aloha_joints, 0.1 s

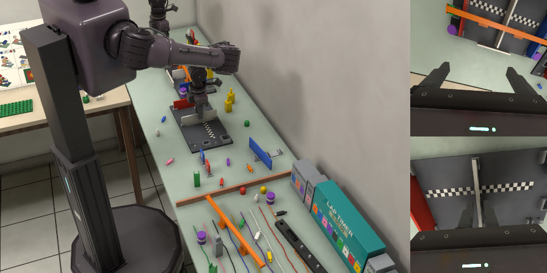R joints 70 20 -106 84 -65 -17 -5, 426 -60 835, -1 0 -100, -37 -93 1, 19. L joints 101 46 -125 77 -64 13 112, 548 347 973, 0 0 -100, -18 -98 0, 110. Torso joints 843. Base. Camera -514 -1220 1963, 49 59 -64, 75 -66 -3
[1.756, 0.795, -2.189, 1.342, -1.120, 0.231, 1.949, 1.00, 1.214, 0.341, -1.848, 1.462, -1.141, -0.292, -0.085, 0.17, 0.843, 0.000, 0.000, 0.000]

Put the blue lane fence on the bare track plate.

[1.755, 0.795, -2.189, 1.341, -1.119, 0.231, 1.949, 1.00, 1.248, 0.363, -1.834, 1.514, -1.177, -0.280, -0.046, 0.17, 0.844, 0.000, 0.000, 0.000]
